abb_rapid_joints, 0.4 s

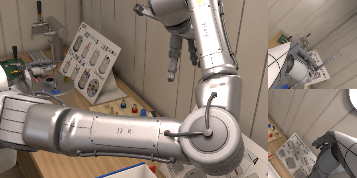R joints 60 86 -16 113 -94 98 -139, 499 -333 538, 0 0 -100, 100 0 0, 104, tips 9 -10 133, 25 112 135, 7 113 135, -11 113 131. L joints -4 24 -26 130 -57 -67 153, 537 297 319, 98 -17 -3, -17 -99 -1, 3, tips 17 -40 134, 26 -59 135, 6 -59 136, -11 -47 60. Torso joints 777. Base. Camera -278 -866 980, 65 59 -48, 68 -73 3
T_ROB_R: MoveAbsJ [60.1,85.6,-15.5,112.9,-93.8,97.8,-139.2], vmax, fine, tool0;
T_ROB_R: g_MoveTo 103.7;
T_ROB_R: Set_thumb [8.8,-9.9,133.1];
T_ROB_R: Set_index [24.9,112.2,134.9];
T_ROB_R: Set_middle [6.5,112.7,135.3];
T_ROB_R: Set_ring [-11.4,113.1,131.3];
T_ROB_L: MoveAbsJ [-4.4,23.5,-26.2,129.5,-57.2,-66.7,152.7], vmax, fine, tool0;
T_ROB_L: g_MoveTo 2.6;
T_ROB_L: Set_thumb [16.8,-40.1,134.2];
T_ROB_L: Set_index [25.9,-58.7,135.2];
T_ROB_L: Set_middle [6.5,-59.0,135.6];
T_ROB_L: Set_ring [-10.6,-46.9,60.1];
Set_torso [776.6];
Set_base [0.0,0.0,0.0];

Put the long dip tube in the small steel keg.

T_ROB_L: MoveAbsJ [-5.0,23.3,-26.2,128.5,-58.1,-65.7,154.0], vmax, fine, tool0;
T_ROB_L: g_MoveTo 0.4;
T_ROB_L: Set_thumb [16.8,-53.1,129.2];
T_ROB_L: Set_index [24.6,-52.3,133.4];
T_ROB_L: Set_middle [6.6,-53.2,133.3];
T_ROB_L: Set_ring [-10.6,-46.3,60.2];
Set_base [0.0,-0.1,0.0];
